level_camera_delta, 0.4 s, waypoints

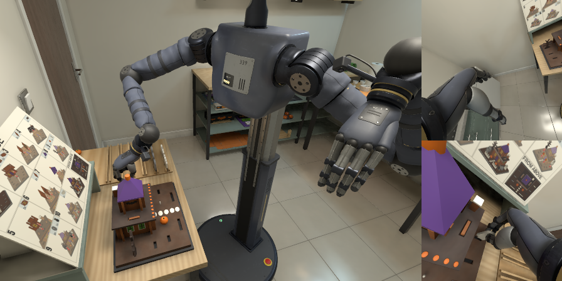R -305 634 688, 0 100 1, -97 0 -25, 2, tips 15 38 124, 24 54 126, 6 55 125, -10 43 56, -22 42 51. L 259 284 357, 0 100 0, 74 0 68, 96, tips 15 12 123, 21 -106 124, 4 -106 125, -13 -107 122, -28 -104 102. Base. Camera 731, 2 54 84, 100 -3 0

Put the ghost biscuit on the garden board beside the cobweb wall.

R500505500500500500498t502514495i498492497m499493497r500500500l500500500 L500500501 B500500500
